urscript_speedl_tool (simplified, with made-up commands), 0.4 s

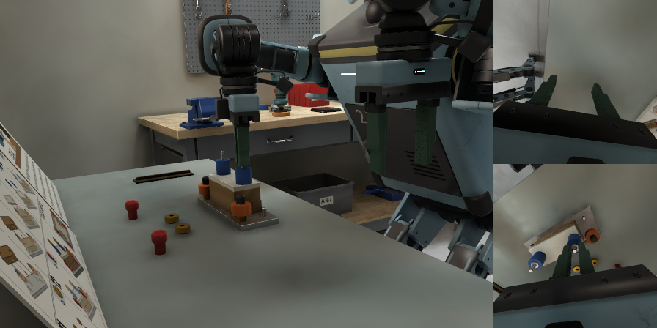R -15 170 836, 0 100 1, 20 1 -98, 14. L 189 123 557, 0 100 0, -89 0 -45, 65. Base. Camera 290, -1 21 98, 100 5 0

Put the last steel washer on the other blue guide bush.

right: speedl(in_tool([0.000, 0.000, 0.017, 0.00, 0.00, 0.00]), a=5)
right: rq_move(255)
left: speedl(in_tool([0.000, 0.000, 0.000, 0.00, 0.00, 0.00]), a=5)
left: rq_move(104)
set_base([0.000, 0.000, 0.000])
